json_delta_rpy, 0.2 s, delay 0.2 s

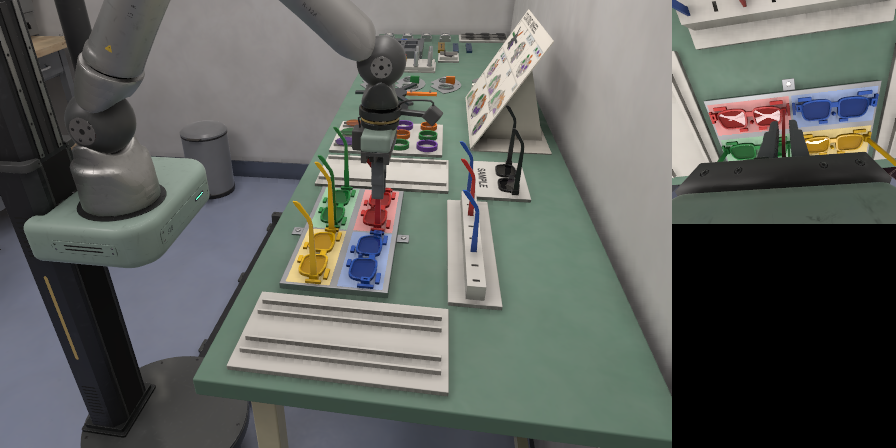R 536 24 95, -1 0 -100, -3 -100 0, 14. Camera 622 -803 522, -17 84 -51, 98 18 -3

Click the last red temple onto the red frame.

{"arm": {"position": {"x": 33.2, "y": 7.9, "z": -1.2}, "rotation": {"roll": -0.1, "pitch": 0.0, "yaw": 0.5}}}
